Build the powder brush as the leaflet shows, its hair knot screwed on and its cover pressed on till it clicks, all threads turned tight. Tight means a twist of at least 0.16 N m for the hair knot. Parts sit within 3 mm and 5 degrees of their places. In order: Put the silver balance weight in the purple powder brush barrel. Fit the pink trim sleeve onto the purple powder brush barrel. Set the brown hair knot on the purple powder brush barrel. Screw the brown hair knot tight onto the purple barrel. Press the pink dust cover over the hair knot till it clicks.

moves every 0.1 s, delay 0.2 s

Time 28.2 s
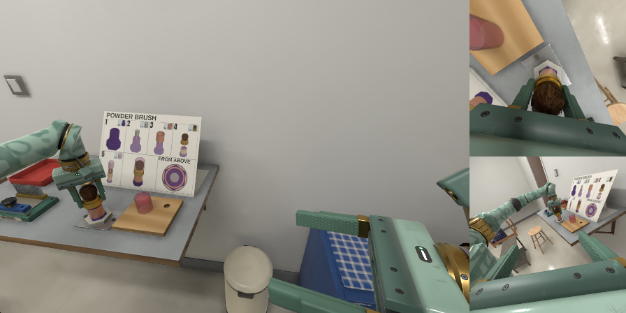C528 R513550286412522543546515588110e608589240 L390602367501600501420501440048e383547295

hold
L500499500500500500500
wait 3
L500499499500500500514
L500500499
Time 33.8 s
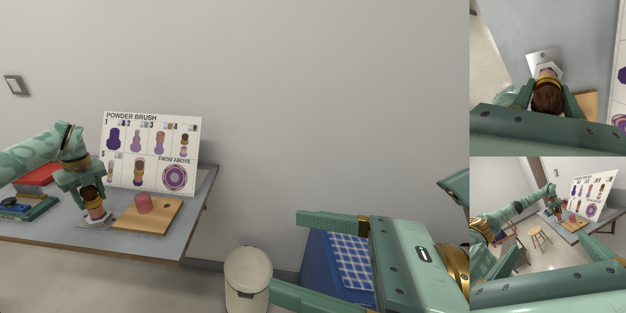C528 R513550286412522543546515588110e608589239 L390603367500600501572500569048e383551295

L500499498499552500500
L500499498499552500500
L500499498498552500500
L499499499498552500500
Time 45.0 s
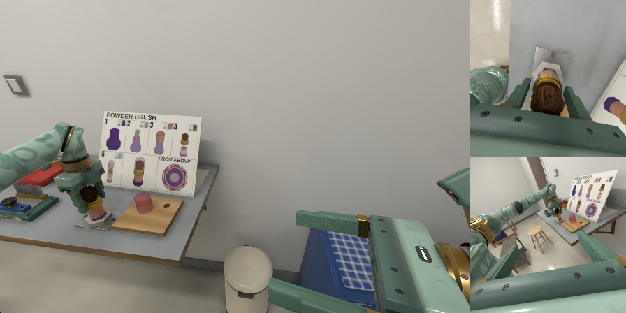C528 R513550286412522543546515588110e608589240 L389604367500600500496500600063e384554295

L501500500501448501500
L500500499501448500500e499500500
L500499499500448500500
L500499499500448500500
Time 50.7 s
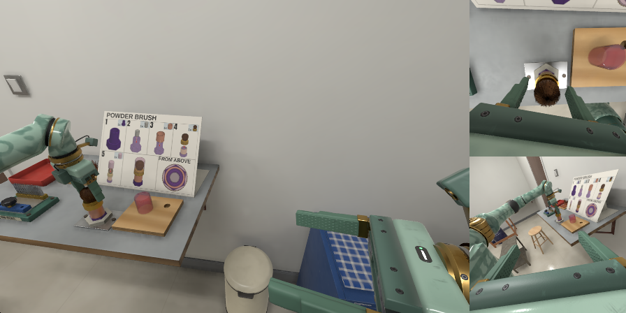C528 R513550286412522543546515588110e608589240 L390595368507599515592500460070e379548290

L520488520518502492500
L526506523517502492500
L530515518517501491500
L533516508518501491500
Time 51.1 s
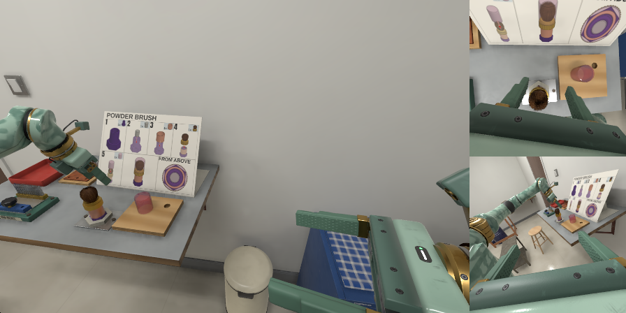C528 R513550286412522543546515588110e608589240 L397586375518590540591500458070e374546284

L533514495518501492500
L532512486518502492500
L530511483517502492500
L527510484515501493500
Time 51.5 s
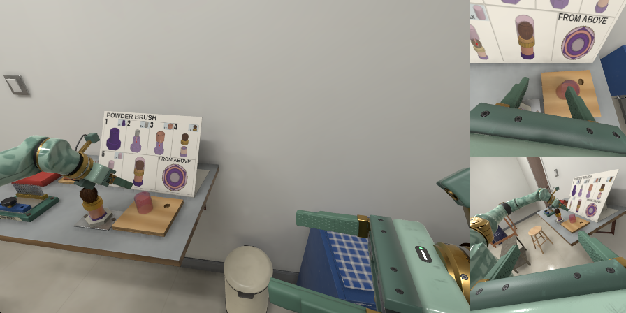C528 R513550286412522543546515588110e608589240 L411592377529574561590500457070e371547278

L521508487511501494500
L514504491507502496500
L508502495503501498500
hold
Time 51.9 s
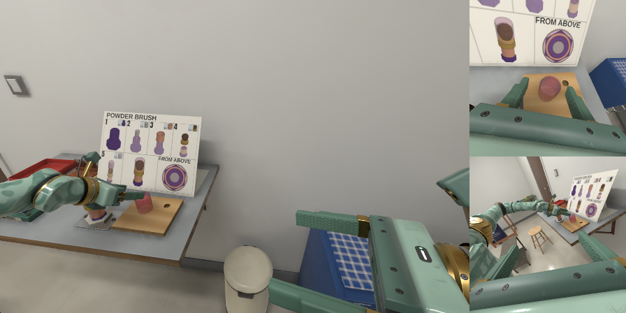C528 R513550286412522543546515588110e608589240 L421596371537557574589500455070e368544270

hold
hold
hold
L501507503
L503515506
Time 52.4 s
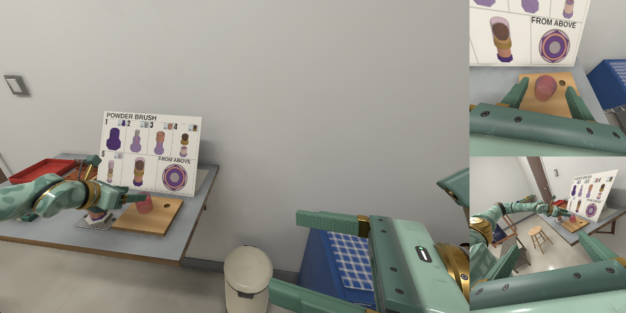C528 R513550286412522543546515588110e608589240 L422596371537556574589500455070e368544270

L505521509
L505522509
L504518507
L503512505
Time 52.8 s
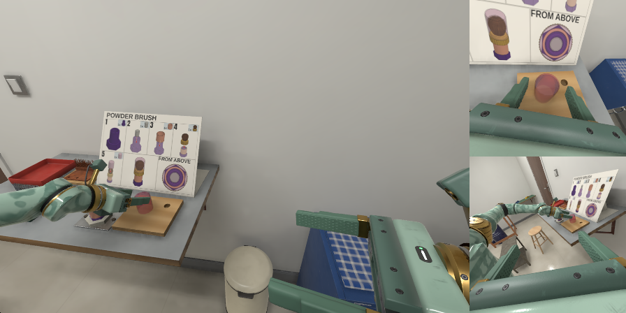C528 R513550286412522543546515588110e608589240 L424602374537556574589500455070e369547274

hold
L500501501
hold
hold
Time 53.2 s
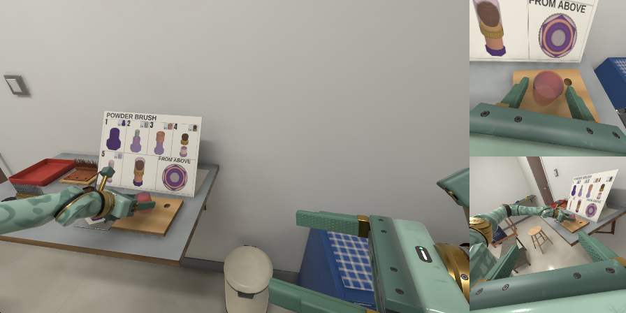C528 R513550286412522543546515588110e608589240 L425608376537556574589500455070e371550277

L500499499500500500475
hold
hold
hold
L500498500
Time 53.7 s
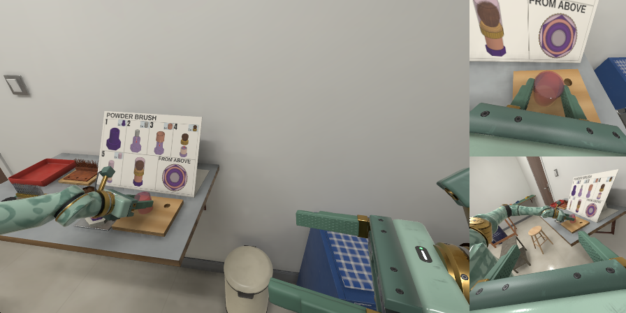C528 R513550286412522543546515588110e608589240 L425608376537556574589500455049e371550277

L499489500500498500500
L497479500501496500500
L489469497501495500500
L482463495500493500500
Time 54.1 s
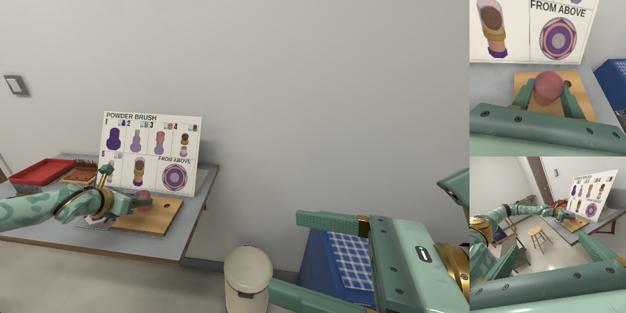C528 R513550286412522543546515588110e608589240 L425605376535556575590500457049e371550277

L474462492500492500500
L469464490500492500500
L466464490500491500500e492486474
L466466490500491500500e494489476
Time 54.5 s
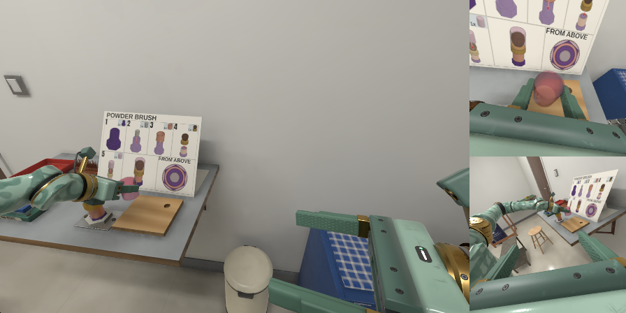C528 R513550286412522543546515588110e608589240 L415590373527556578594500467049e368543270

L469469491500492500500e495489477
L474473491500494500500e497490482
L482481494500495500500
L488487497
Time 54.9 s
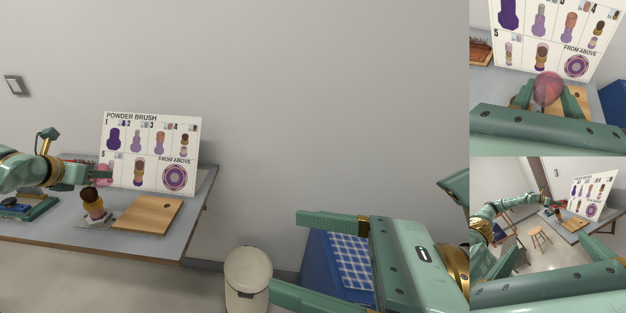C528 R513550286412522543546515588110e608589240 L402576369517556581598500479049e365537259

L494493498500498500500
hold
hold
L500500500
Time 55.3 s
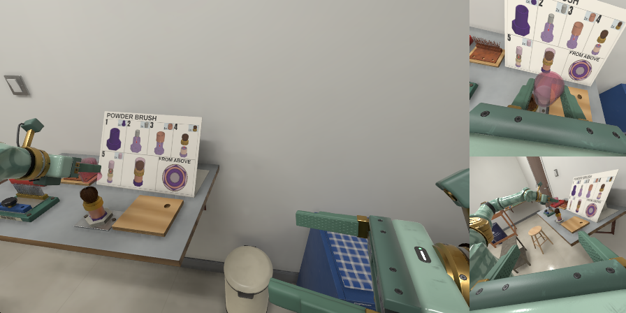C528 R513551286412522543546515588110e608589239 L397571368514556582599500483049e364535255

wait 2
L490506500500500500490
L481514501
L482519501
L487521500
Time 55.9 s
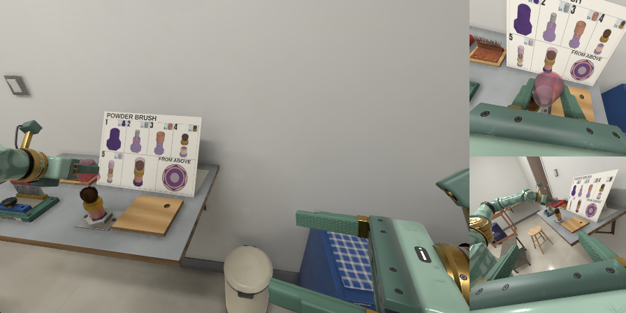C528 R513550286412522543546515588110e608589240 L393574368514556582599500483048e364535255

L493521500
L498520499
L500521499
L501521499
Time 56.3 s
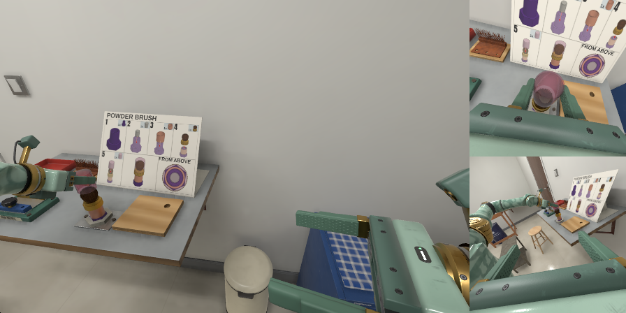C528 R513550286412522543546515588110e608589239 L389584368514556582599500483048e364536256

L500517499
L500513499
L500510499
L500509500
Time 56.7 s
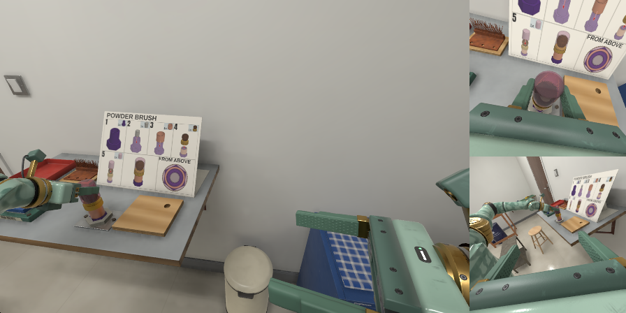C528 R513550286412522543546515588110e608589239 L390591368514556582599500483048e364538257

L500509500
L500511500
L500512500
hold
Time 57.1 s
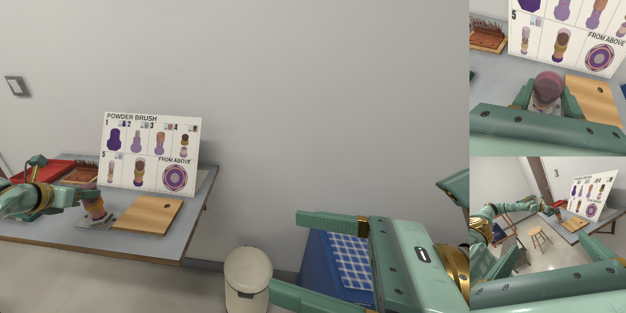C528 R513551286412521543546514588110e608589240 L389593369514554583599500483048e364539258

L500509501
L500507501
L500504501
L500503500
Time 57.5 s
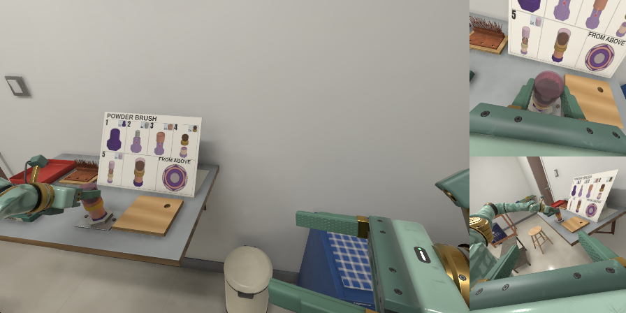C528 R513551286412521543546515588110e608589240 L389593369514555583599500484048e364539258

L500502500
hold
hold
L500500500500500500500
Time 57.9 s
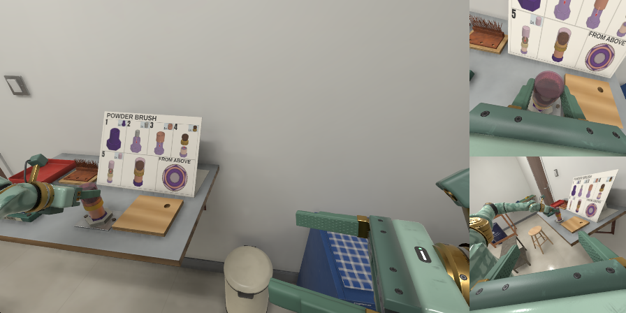C528 R513550286412522543546515588110e608589240 L390593369514555582599500484048e364539258

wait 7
L500500500500500500532
hold
hold
hold
hold
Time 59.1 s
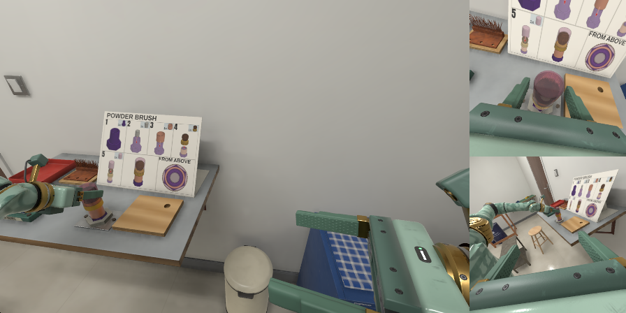C528 R513550286412522543546515588110e608589240 L390593368514556582599500484080e364539258

L499494496
L499487491
L498477484
L496467478
